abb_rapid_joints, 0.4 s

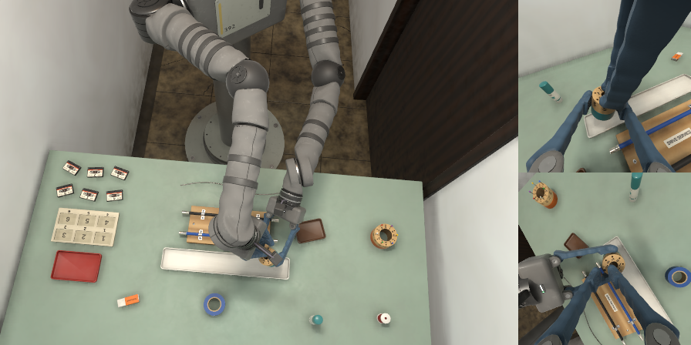R joints 107 -17 119 66 -66 -97 134, 690 -282 159, 17 29 -94, 52 -84 -17, 14. L joints 61 -12 -59 53 -148 43 -29, 712 -280 113, 54 -69 -48, -84 -46 -29, 48. Camera 833 -430 1299, -27 20 -94, 52 85 3
T_ROB_R: MoveAbsJ [107.4,-17.4,118.6,66.4,-65.9,-97.4,133.9], vmax, fine, tool0;
T_ROB_R: g_MoveTo 14.0;
T_ROB_L: MoveAbsJ [61.0,-11.5,-58.5,52.6,-147.6,42.7,-29.5], vmax, fine, tool0;
T_ROB_L: g_MoveTo 47.7;

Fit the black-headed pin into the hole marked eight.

T_ROB_R: MoveAbsJ [106.8,-17.8,118.4,66.7,-65.6,-96.6,133.2], vmax, fine, tool0;
T_ROB_L: g_MoveTo 38.3;
